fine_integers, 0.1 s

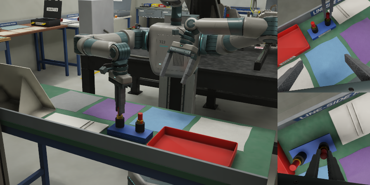R 682 -98 115, 0 0 -100, -64 -77 0, 20. L 483 87 226, 38 -24 -89, -53 -85 0, 128. Base. Camera 1837 370 645, -89 -30 -34, -32 95 1
68222,-9824,11538,29515,-10729,11,1989,48251,8666,22573,28208,-8054,6757,12800,0,0,0

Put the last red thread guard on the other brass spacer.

68201,-9837,10937,29528,-10733,8,0,48252,8659,22573,28215,-8060,6758,12800,0,0,0
